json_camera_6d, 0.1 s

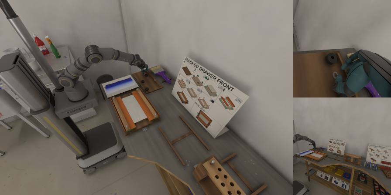R -15 -220 1184, 6 69 72, 55 -62 56, 9, tips 14 24 91, 15 54 92, 5 36 62. Base. Camera 703, -5 -71 -71
{"arm": {"position": [-0.015, -0.220, 1.184], "rotation": [-0.833, -0.361, 0.419, 0.550, -0.622, 0.558], "gripper": 0.009, "thumb": [0.014, 0.024, 0.091], "index": [0.015, 0.054, 0.092], "middle": [0.005, 0.036, 0.062]}, "base": [0.000, 0.000, 0.000]}

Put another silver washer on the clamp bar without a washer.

{"arm": {"position": [-0.014, -0.207, 1.197], "rotation": [-0.833, -0.361, 0.420, 0.550, -0.622, 0.557], "gripper": 0.008, "thumb": [0.014, 0.024, 0.091], "index": [0.015, 0.054, 0.092], "middle": [0.005, 0.036, 0.062]}, "base": [0.000, 0.000, 0.000]}
